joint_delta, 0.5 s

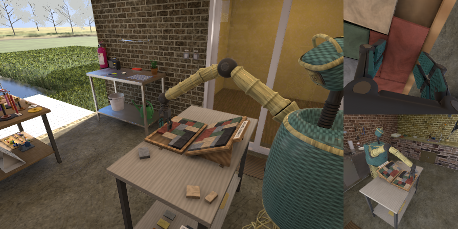R joints 123 10 15 71 -22 -56 102, 927 -227 49, 0 0 -100, 100 1 0, 68. Torso joints 566. Base. Camera 192 806 756, 49 -76 -43, -84 -54 -1

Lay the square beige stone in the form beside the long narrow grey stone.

R538500516553484506446511 B500500500
